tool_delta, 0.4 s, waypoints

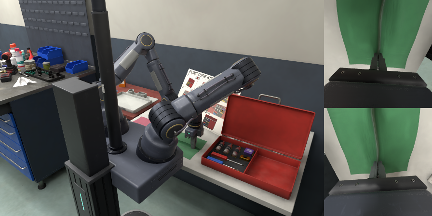R 148 727 1015, 0 100 0, 58 0 82, 2. L 32 727 1098, 0 100 0, -58 0 -82, 2. Base. Camera 741, -1 45 89, 100 2 0

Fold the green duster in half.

R500496460500500500498 L500504460500500500498 B500500500
